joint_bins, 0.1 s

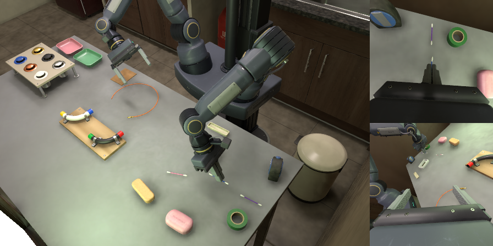R joints 0 14 -10 110 47 67 90, 413 -106 165, 7 87 -50, 85 -31 -43, 110. L joints 23 32 21 92 116 -73 128, 482 403 46, -4 47 -88, 98 20 6, 1. Torso joints 398. Camera 874 746 901, -41 -52 -75, -73 68 -7

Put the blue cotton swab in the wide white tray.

128 128 128 128 128 128 128 255 129 122 130 136 125 133 119 0 128
